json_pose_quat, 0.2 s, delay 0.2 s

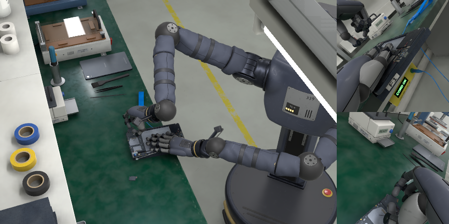R 439 -527 855, 13 -22 -97, -41 -90 15, 6, tips 18 32 107, 18 61 108, 7 45 63, -10 42 56, -22 42 51. L 408 -379 761, 3 -40 -92, -4 91 -40, 30, tips 55 -104 74, 27 -143 97, 4 -153 102, -18 -145 97, -40 -123 85. Camera 1495 156 2207, -63 -32 -71, -44 90 -1
{"right": {"position": [0.439, -0.527, 0.855], "rotation": [0.096, 0.970, -0.204, 0.089], "gripper": 0.006, "thumb": [0.018, 0.032, 0.107], "index": [0.018, 0.061, 0.108], "middle": [0.007, 0.045, 0.063], "ring": [-0.010, 0.042, 0.056], "little": [-0.022, 0.042, 0.051]}, "left": {"position": [0.408, -0.379, 0.761], "rotation": [0.009, -0.022, 0.978, -0.205], "gripper": 0.030, "thumb": [0.055, -0.104, 0.074], "index": [0.027, -0.143, 0.097], "middle": [0.004, -0.153, 0.102], "ring": [-0.018, -0.145, 0.097], "little": [-0.040, -0.123, 0.085]}}

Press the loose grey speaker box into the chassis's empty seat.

{"right": {"position": [0.432, -0.537, 0.835], "rotation": [0.045, 0.941, -0.334, 0.032], "gripper": 0.000, "thumb": [0.018, 0.035, 0.105], "index": [0.019, 0.055, 0.106], "middle": [0.007, 0.045, 0.062], "ring": [-0.011, 0.042, 0.057], "little": [-0.021, 0.041, 0.052]}, "left": {"position": [0.409, -0.377, 0.746], "rotation": [0.005, -0.023, 0.985, -0.172], "gripper": 0.015, "index": [0.027, -0.140, 0.101], "middle": [0.004, -0.132, 0.120], "ring": [-0.017, -0.144, 0.099], "little": [-0.040, -0.122, 0.085]}}
